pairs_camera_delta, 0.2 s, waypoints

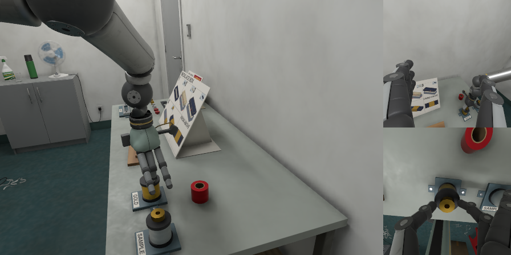R -122 128 695, 5 92 39, 45 33 -83, 41, tips 0 -30 145, 23 103 129, 0 28 147, -23 103 129. L -325 -437 726, 99 14 -7, -12 37 -92, 126, tips 0 76 145, 23 -74 147, 0 -74 147, -23 -74 147. Base. Camera 476, -5 -92 -39

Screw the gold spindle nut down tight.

R: position x=+0 y=+0 z=+0 rotation rx=-1.3 ry=-24.9 rz=-10.4 grip=-6 thumb thumb_x=+0 thumb_y=+4 thumb_z=+0 index index_x=+0 index_y=+0 index_z=+0 middle middle_x=+0 middle_y=-5 middle_z=+0 ring ring_x=+0 ring_y=+0 ring_z=+0 | L: position x=+0 y=+0 z=+0 | base forward=+0 left=+0 turn_left=+0.0
